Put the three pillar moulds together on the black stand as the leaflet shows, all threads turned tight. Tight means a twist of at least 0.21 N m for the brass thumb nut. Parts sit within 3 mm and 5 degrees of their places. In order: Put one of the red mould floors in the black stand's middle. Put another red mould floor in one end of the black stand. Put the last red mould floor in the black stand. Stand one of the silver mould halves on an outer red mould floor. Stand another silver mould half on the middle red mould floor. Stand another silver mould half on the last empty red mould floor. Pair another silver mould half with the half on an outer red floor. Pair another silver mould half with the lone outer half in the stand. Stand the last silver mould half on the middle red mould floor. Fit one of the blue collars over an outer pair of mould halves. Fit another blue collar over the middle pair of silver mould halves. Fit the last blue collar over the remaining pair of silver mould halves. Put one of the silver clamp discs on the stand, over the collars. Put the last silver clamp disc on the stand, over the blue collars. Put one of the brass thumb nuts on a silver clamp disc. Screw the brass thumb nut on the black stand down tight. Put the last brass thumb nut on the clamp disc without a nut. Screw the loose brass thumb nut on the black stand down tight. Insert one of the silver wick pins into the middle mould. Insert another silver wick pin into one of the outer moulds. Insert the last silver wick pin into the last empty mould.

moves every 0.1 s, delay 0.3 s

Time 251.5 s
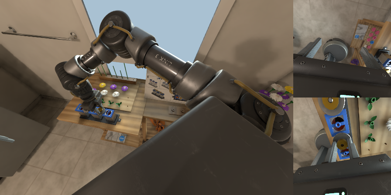C555 R428640326501600499519500598029e481539336 L349620262500600500523500597110e353531205 E466554

R500501500500545500500
R500502500500553500500
R500502499500554500500
R500502499500555500500
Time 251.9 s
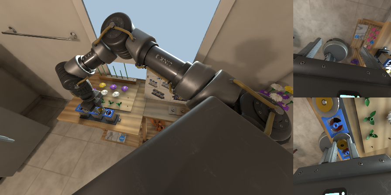C555 R428640327501600499549500587029e482542338 L349620262500600500523500597110e353531205 E466554

R500502499500555500500e503513505
R500502499500555500500e502505503
R500502499500555500500e500502500 L500500500
R500502499500554500500e500501500
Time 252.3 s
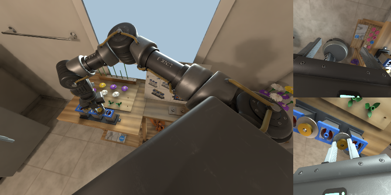C555 R428640327500600499597500525029e483548340 L349620262500600500523500597110e353531205 E466554

R500502499500555500500e500500500
R500502499500555500500e499502499
R500502499500554500500e499501499
R500502499500554500500e499501499
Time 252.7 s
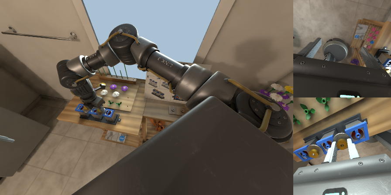C555 R428640327500600500584500446029e483547341 L349620262500600500523500597110e353531205 E466554

R499502499500555500500e499500499
R499502499500555500500e499501499
R499502499500555500500e499502499
R499502499500555500500
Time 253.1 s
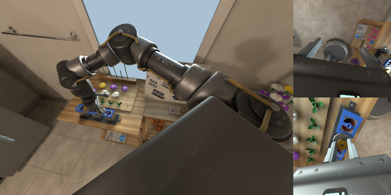C555 R428640327500600500530500405029e483547341 L349620262500600500523500597110e352531205 E466554

R499502499500551500500
R499502500500532500500
hold
hold
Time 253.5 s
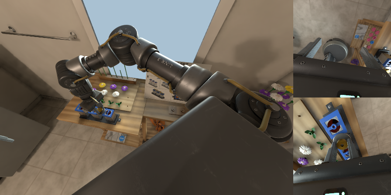C555 R428639326500600501451501413029e483548341 L349619262500600500523500597110e353531205 E466554

hold
R500500500
hold
hold
hold
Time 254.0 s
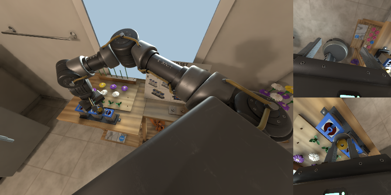C555 R428639326500600501436501423029e483551341 L349619262500600500523500597110e352531205 E466554

R499500500500500500510
R499500500500500500508
hold
hold
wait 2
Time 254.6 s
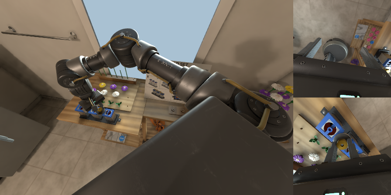C555 R428639326500600500436501423029e483551341 L349619262500600500523500597110e353531205 E466554

hold
hold
R501500500500499500500
R501501500500481500500e499488498
R501501500500458500500
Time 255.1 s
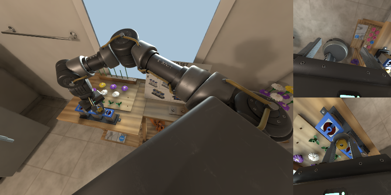C555 R428639326500600500436500423037e483551341 L350619262500600500523500597110e353531205 E466554

R500500500500445500500
R500500499500442500500
R500500499500442500500
R500499500500442500500e497485494
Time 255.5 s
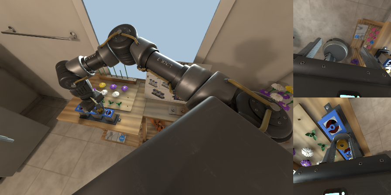C555 R428640326500600501472501404037e483546340 L350619262500600500523500597110e353531205 E466554

R500500500499443500500
R500500500499443500500
R500500500500442500500e499494497
R500499500500442500500e501498500
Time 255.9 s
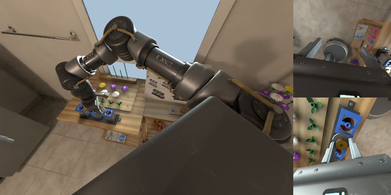C555 R428640326500600500556500417037e482540337 L350620262500600500523500597110e353531205 E466554

R500500500500443500500e501500501
R501500500500442500500e500500500
R501500500500442500500e500500500
R500500500500443500500e500500500
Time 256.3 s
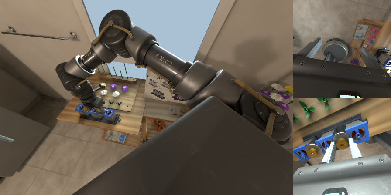C555 R428640326500600500597500478037e481538337 L350619262500600500523500597110e353531205 E466554

R500499500500442500500e500497499
R500500500500442500500e500501500
R500500500500441500500e502501502
R500500500500442500500e501501501
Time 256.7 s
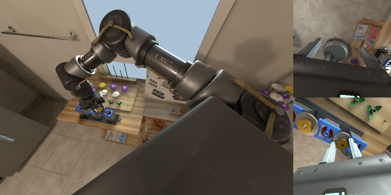C555 R428640326500600500573500568037e481538336 L350620262500600500523500597110e353531205 E466554

R501500500500443500500e500499500
R500500500499442500500e500499500
R500500500499442500500e500500500
R500500500500442500500e501498500
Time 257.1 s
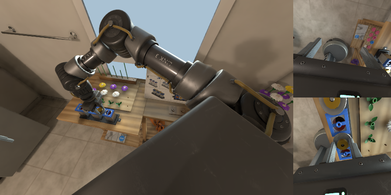C555 R428640326500600500506500600037e481539336 L350619262500600500523500597110e353530205 E466554

R500499500500442500500e500500500
R500499500500442500500e501500501
R501500500500442500500
R501500500500444500477
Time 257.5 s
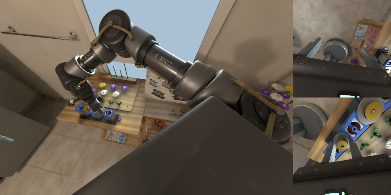C555 R428640326500600500420500560037e481538336 L350619262500600500523500597110e353530205 E466554

R500500500499462500500
R500500500500484500500
R500500500500497500500
hold
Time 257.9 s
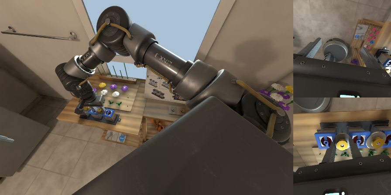C555 R428640326500600500402500483029e480535334 L350619262500600500523500597110e353531205 E466554

hold
R499500500500524500500
R499500500500548500500
R499500500500557500500
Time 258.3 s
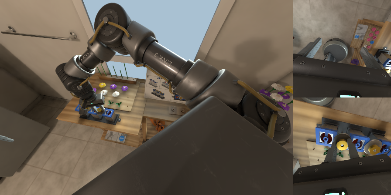C555 R428640326500600500403500476029e480535334 L350619262500600500523500597110e353531205 E466554

R499500500500558500500
R499500500500557500500
R500500500500557500500
R500500500500557500500
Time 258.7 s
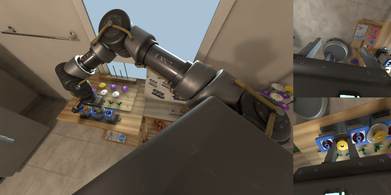C555 R428640326501600500409501542029e481541337 L349619262500600500523500597110e353530205 E466554

R500500500500557500500
R500500500500558500500e501508502
R500500500500557500500e500501500
R500500500501556500500e500499500
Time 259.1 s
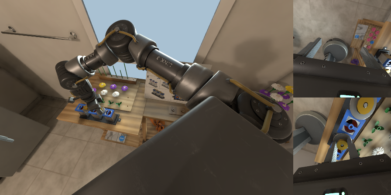C555 R428640326501600500472500596029e483547340 L350619262500600500523500597110e353531205 E466554

R500500500500557500500e500500500
R500500500500557500500e500500500
R500500500500558500500e500501500
R500500500500557500500e501499501
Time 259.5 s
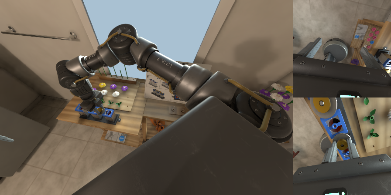C555 R428640327500600500554500584029e483548340 L349619262500600500523500597110e353530205 E466554

R500500500500557500500e500500500
R500500499500557500500e500501500
R500500499500558500500e500499500
R500500499500557500500e500501500
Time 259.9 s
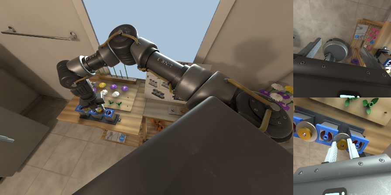C555 R428640327500600500599500514029e483548341 L349619262500600500523500597110e353530205 E466554

R500500499500556500500e500501500
R500500499500557500500e500501500
R500500499500557500500e499501499
R500500499500557500500e499500499
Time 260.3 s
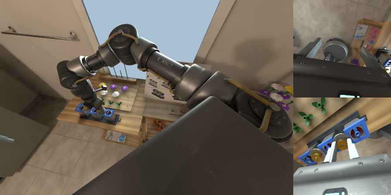C555 R428640327500600500582500443029e483548341 L349619262500600500523500597110e353531205 E466554

R500500499500557500500e499501499
R499500499500557500500e499500499
R499500499500554500500
R499500500500533500500
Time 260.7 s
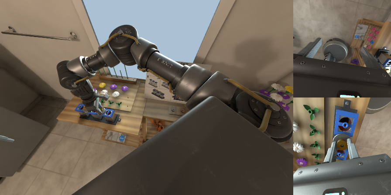C555 R428640326500600500500500400029e483548340 L349620262500600500523500597110e353531205 E466554

R500500500500512500500
hold
hold
R500500500500500500510
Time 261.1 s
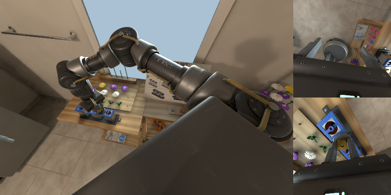C555 R428640326500600500442500418029e483550341 L349620262500600500523500597110e353531205 E466554

R500500500500500500508
hold
R500500500
R500500500500496500500
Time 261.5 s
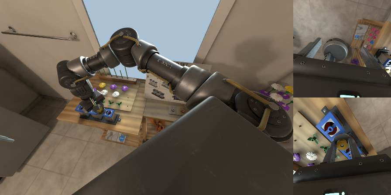C555 R428640326500600500441500419039e483550341 L350620262500600500523500597110e353531205 E466554

R500500500500476500500e498492497
R500500500500455500500
R500499500500444500500
R500499500500442500500e498483495
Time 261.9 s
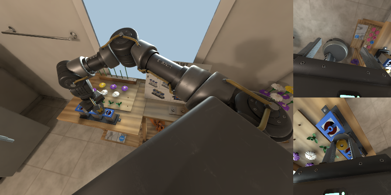C555 R428640326500600500454500411037e483549340 L350620262500600500523500597110e353531205 E466554

R501500500500443500500
R501500500500443500500
R500500500499443500500
R500500500500443500500
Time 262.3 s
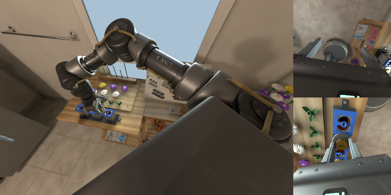C555 R428640326500600500526500403037e482544339 L350619262500600500523500597110e353530205 E466554

R500499500500443500500e500496499
R500499500500443500500e500502501
R500500501500443500500e501500501
R501501500500443500500e500500500
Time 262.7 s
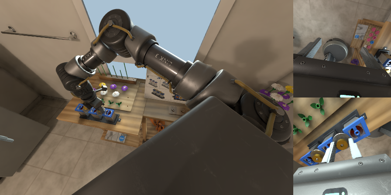C555 R428640326500600500594500467037e481538336 L350619262500600500523500597110e353530205 E466554

R500500500500443500500e500500500
R500500500500443500500e501500501
R500500500500443500500e501500501
R500500500500443500500e501501501
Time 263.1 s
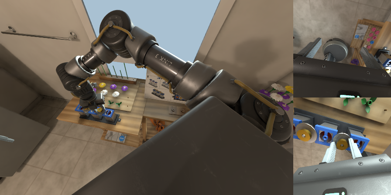C555 R428640326500600500587500549037e481539336 L350620262500600500523500597110e353531205 E466554

R500500500500443500500e501501501
R500500500500442500500e500497499
R500499500500443500500e500499500
R500499500500443500500e501500501
